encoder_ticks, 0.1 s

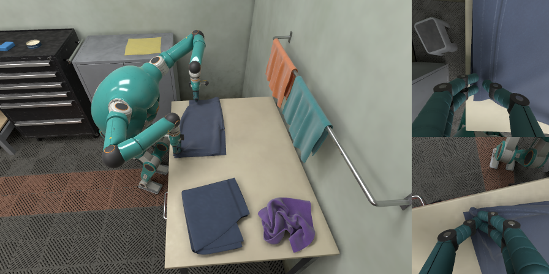R joints 105 91 -60 131 104 -89 -36, 402 -243 827, -2 3 -100, -21 98 4, 0, tips 0 -6 146, 12 3 147, -12 3 148. L joints 136 88 -90 141 -74 80 12, 360 199 836, 0 0 -100, 38 -93 0, 6, tips 0 12 146, 12 -11 147, -12 -10 147. Torso joints 303. Base. Camera 791 -949 1802, -20 64 -74, 95 30 0
3241,3088,1367,3540,3228,1038,1641,0,0,-6,146,12,3,147,-12,3,148,3597,3045,1021,3647,1207,2962,2182,6,0,12,146,12,-11,147,-12,-10,147,303,0,0,2048

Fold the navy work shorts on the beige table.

3240,3091,1367,3539,3228,1038,1636,0,0,20,131,12,-15,137,-12,-17,137,3603,3052,1028,3642,1218,2966,2172,11,0,16,146,12,-15,147,-12,-14,147,303,0,0,2048
